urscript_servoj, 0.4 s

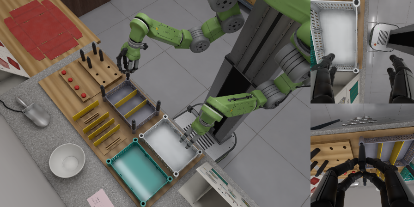R joints 23 -32 66 89 144 129 22, 462 -312 158, 38 3 -93, -5 100 1, 14, tips 18 -15 146, 18 15 146, -18 7 143, -18 -7 143. L joints -11 -50 85 79 64 -148 79, 369 128 133, 1 -6 -100, -99 -13 0, 126, tips 18 74 147, 18 -74 147, -18 -74 147, -18 74 147. Torso joints 841. Base. Camera 822 337 1184, -32 -36 -88, -82 57 6
servoj([0.3992, -0.5544, 1.1457, 1.5576, 2.5050, 2.2546, 0.3767]) # right
rq_move(227) # right
set_thumb([0.018, -0.015, 0.146]) # right
set_index([0.018, 0.015, 0.146]) # right
set_middle([-0.018, 0.007, 0.143]) # right
set_ring([-0.018, -0.007, 0.143]) # right
servoj([-0.1841, -0.8748, 1.4838, 1.3812, 1.1161, -2.5824, 1.3861]) # left
rq_move(0) # left
set_thumb([0.018, 0.074, 0.147]) # left
set_index([0.018, -0.074, 0.147]) # left
set_middle([-0.018, -0.074, 0.147]) # left
set_ring([-0.018, 0.074, 0.147]) # left
set_torso([0.841])
set_base([0.000, 0.000, 0.0000])

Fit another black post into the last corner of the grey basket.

servoj([0.3994, -0.5526, 1.1399, 1.5577, 2.5086, 2.2490, 0.3797]) # right
rq_move(255) # right
set_thumb([0.018, -0.006, 0.143]) # right
set_index([0.019, 0.002, 0.142]) # right
set_middle([-0.018, 0.005, 0.142]) # right
set_ring([-0.018, -0.005, 0.142]) # right
set_base([0.000, 0.000, 0.0001])
